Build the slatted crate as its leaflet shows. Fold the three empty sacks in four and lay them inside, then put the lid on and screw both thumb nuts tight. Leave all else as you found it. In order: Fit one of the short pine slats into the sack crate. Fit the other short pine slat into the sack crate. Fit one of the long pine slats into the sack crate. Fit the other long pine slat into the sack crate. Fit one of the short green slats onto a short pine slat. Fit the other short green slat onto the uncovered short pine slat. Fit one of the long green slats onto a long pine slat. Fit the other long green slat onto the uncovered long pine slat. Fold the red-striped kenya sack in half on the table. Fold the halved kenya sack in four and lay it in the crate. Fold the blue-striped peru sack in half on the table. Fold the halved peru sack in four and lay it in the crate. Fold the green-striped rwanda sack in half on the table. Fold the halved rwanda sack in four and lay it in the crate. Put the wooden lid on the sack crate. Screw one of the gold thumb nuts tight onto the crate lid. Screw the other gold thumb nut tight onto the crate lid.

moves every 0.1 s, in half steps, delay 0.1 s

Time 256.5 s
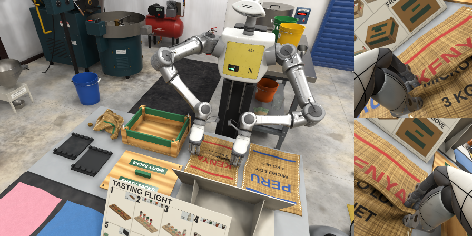C537 R534725474499600499463499407013t515532635i526560637m506562636r489557632e486624544 L580725456499600498537502593012t516468634i525441636m506440635r489443632e679674492

Ri499496498m500494499 Lt501494500i500507499m500506500r500504500
Rm500493499 Lt501492500m500506500
Ri499498499m500493499 Lt501488497i498506498m500504498
Ri499497499m500498499 Lt504469489i495515494m499509495
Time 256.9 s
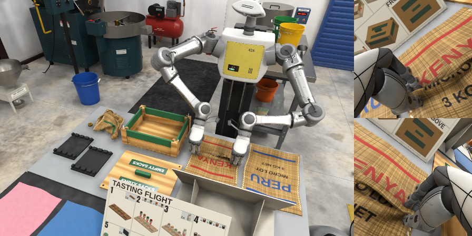C537 R534725474499600499463498407011t515531635i526558636m507558636r489552632e486624544 L580725456499600498537502593007t515467635i526445636m507444637r489448632e679673492

Rt503523493i497487495m499494496 Lt506453477i492525488m498515492
Rt505539484i495478490m499489493 Lt507450473i493528485m498517491
Rt507550474i494472485m499484491 Lt507451473
Rt506544476 Lt507450472
